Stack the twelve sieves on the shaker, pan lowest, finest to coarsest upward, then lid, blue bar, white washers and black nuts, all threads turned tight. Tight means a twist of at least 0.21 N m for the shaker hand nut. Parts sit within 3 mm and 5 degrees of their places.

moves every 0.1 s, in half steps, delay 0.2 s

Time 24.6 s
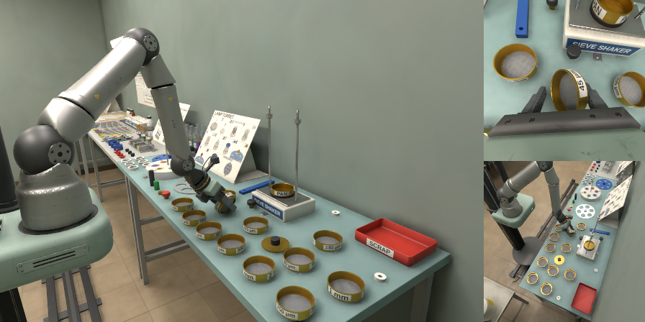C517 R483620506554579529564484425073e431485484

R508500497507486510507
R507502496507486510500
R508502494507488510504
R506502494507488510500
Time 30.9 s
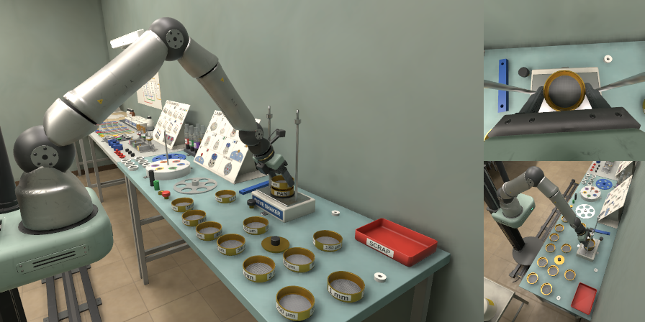C517 R532599511547582533558500418079e454484458

R500510500
R499510498
R499510498
hold
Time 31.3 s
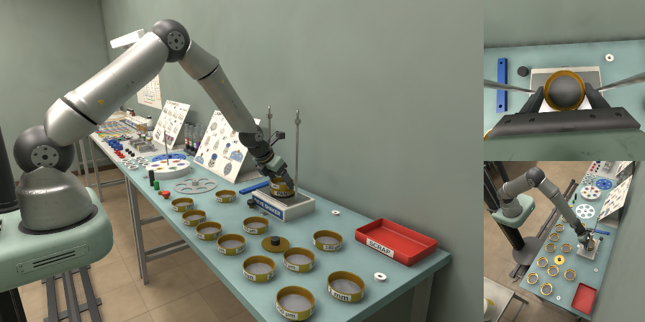C517 R531602512547582533558500418079e455485459

R500502500
hold
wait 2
R500502500500500500510
hold
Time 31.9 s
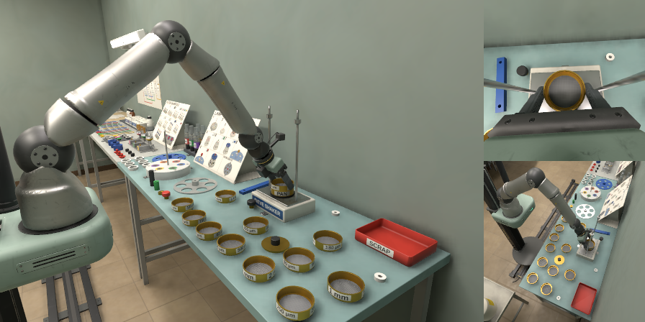C517 R531602511547582533557500418079e455485458

hold
hold
hold
hold
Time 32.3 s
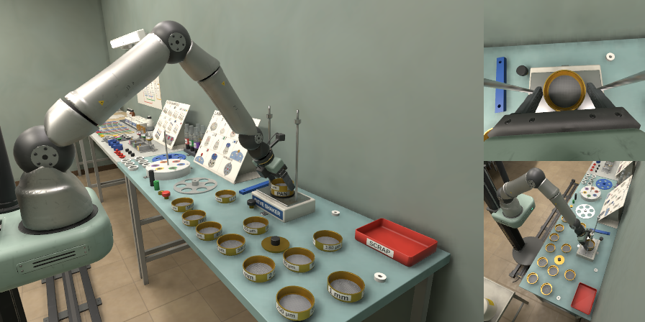C517 R531602511547582533558500418089e455486458

R489488491
R473476482
R456468470500502500500
R443472461500506500500
R437488456498518501500
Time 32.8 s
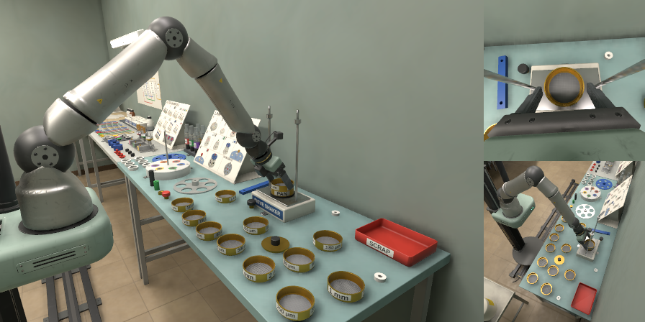C517 R527599509547582533557500418089e451480456

R434506455498528501503
R428516454500530500500
R421520447500528500500
R421522447500528500500
